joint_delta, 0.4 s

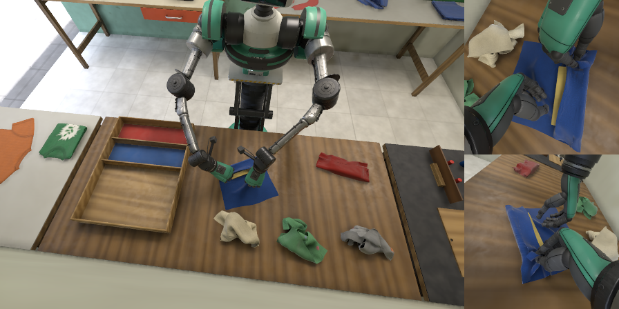R joints 64 25 -72 54 103 -66 -53, 531 -87 37, -26 3 -96, 28 96 -4, 0, tips 15 41 124, 21 52 126, 2 46 126, -12 47 122, -28 49 110. L joints 84 15 -108 60 94 -57 26, 533 32 37, -46 8 -88, -82 35 46, 14, tips 15 -33 125, 21 -61 126, 4 -62 125, -13 -62 121, -28 -64 109. Torso joints 312. Base. Camera 931 -22 962, -47 -5 -88, -12 99 1

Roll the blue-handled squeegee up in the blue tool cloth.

R501503500507498500504500t502515495i499489496m502496498r500500500l500500500 L504507500512495505510501t500500500i500500500m500500500r500500500l500500500 B500500500
